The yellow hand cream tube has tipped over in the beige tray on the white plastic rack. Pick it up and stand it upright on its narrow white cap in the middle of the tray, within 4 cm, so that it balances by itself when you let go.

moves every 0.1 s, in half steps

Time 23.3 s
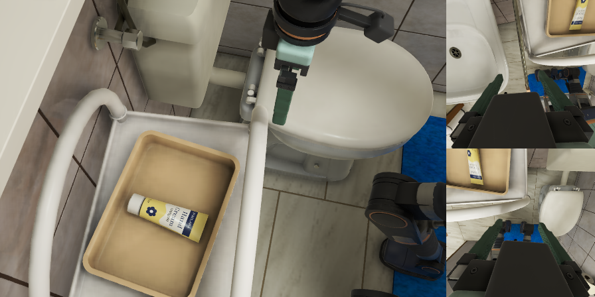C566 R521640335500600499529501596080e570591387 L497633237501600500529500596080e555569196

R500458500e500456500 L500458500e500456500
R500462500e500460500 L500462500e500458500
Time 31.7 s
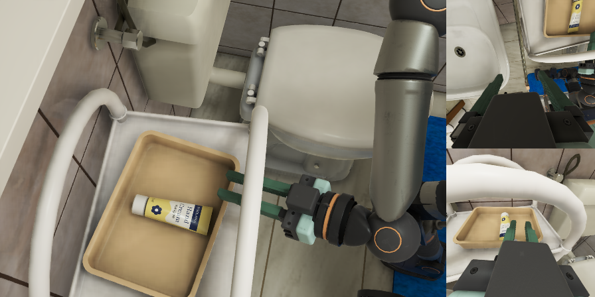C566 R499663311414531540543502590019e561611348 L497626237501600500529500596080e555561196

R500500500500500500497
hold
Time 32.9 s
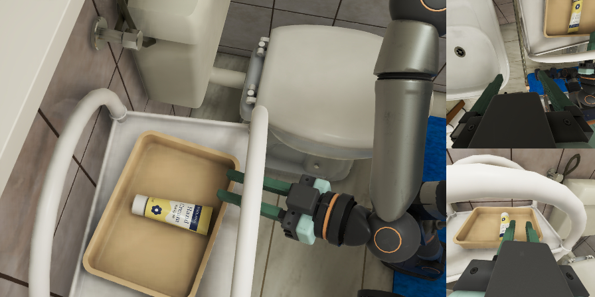C566 R499663311414531541543502590027e561611348 L497626237501600500529500596080e555561196

R500500500500500500532
hold
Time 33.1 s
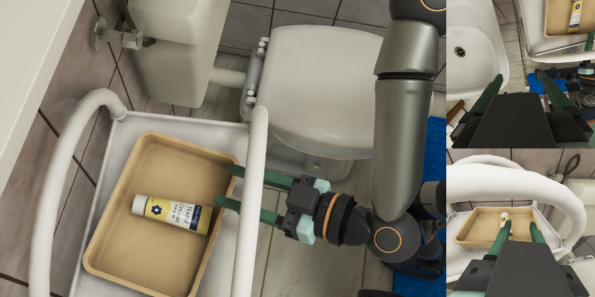C566 R499663311414531541543502590041e561611348 L497626237501600500529500596080e555561196

hold
hold
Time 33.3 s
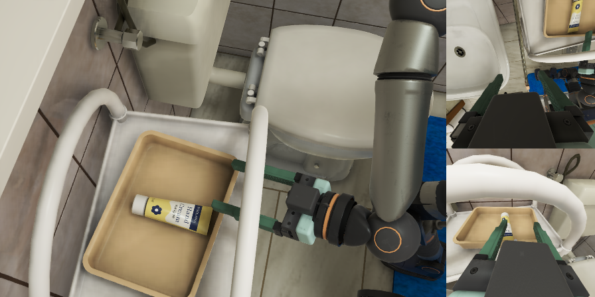C566 R499663311414531541543502590059e561611348 L497626237501600500529500596080e555561196

hold
R492504499498498498500
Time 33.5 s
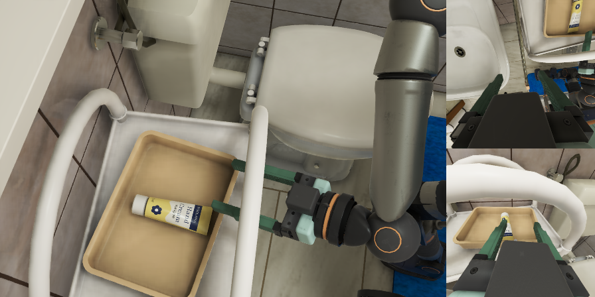C566 R499663310414531540543502590059e561611348 L497626237501600500529500596080e555561196

R484510499499496494500
R468520499497492488500
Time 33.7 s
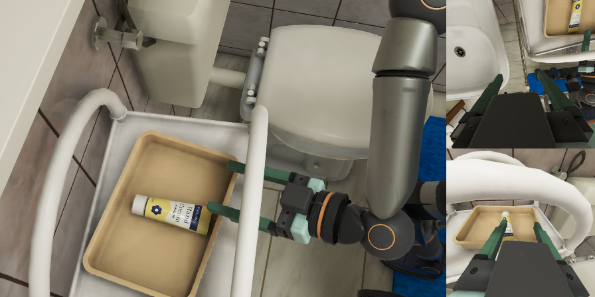C566 R497664310414534538541502591059e561611349 L497626237501600500529500596080e555561196

R452532498496488482500
R438542494494486481500
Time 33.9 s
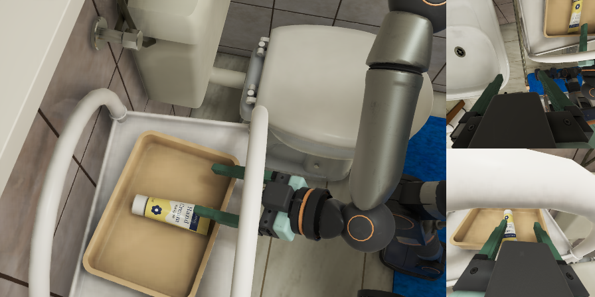C566 R490668310415541534537501593059e561611350 L497626237501600500529500596080e555561196

R432550492494484483500
R435552490497482486500
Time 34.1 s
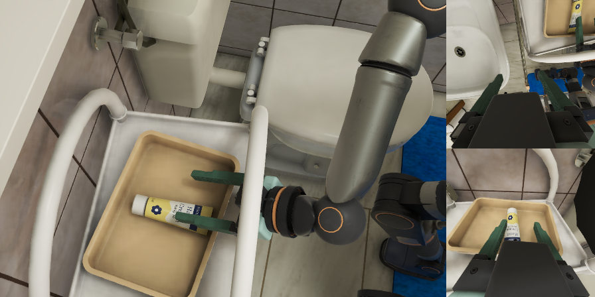C566 R482674309416546528532501595059e561612349 L497626237501600500529500596080e555561196

R443552491499484490500
R457544490499488494500
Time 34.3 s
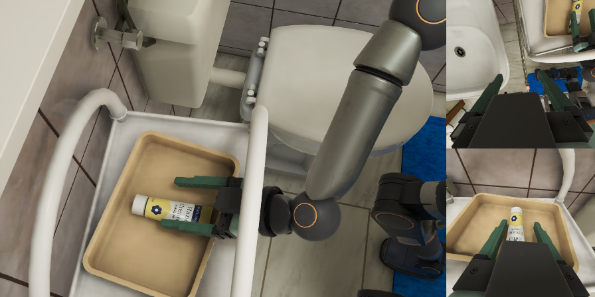C566 R477679309416549523527500596059e562615347 L497626237501600500529500596080e555561196

R471534491498490496500
R481524492
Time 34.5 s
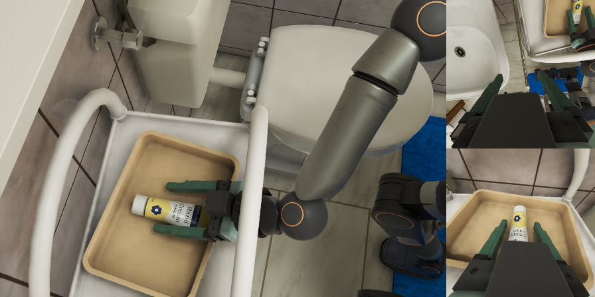C566 R474682308416550521524500597059e563618345 L497626237501600500529500596080e555561196

R486518497500496500500
R492510495
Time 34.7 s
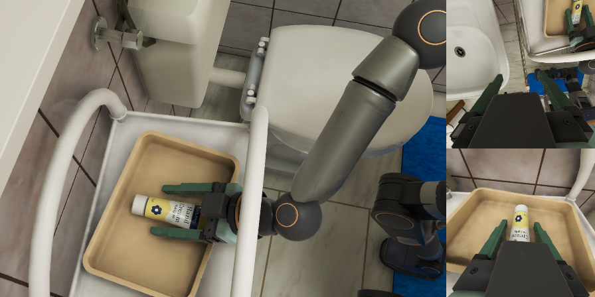C566 R472684307416550520523500597059e564619343 L497626237501600500529500596080e555561196

hold
hold
hold
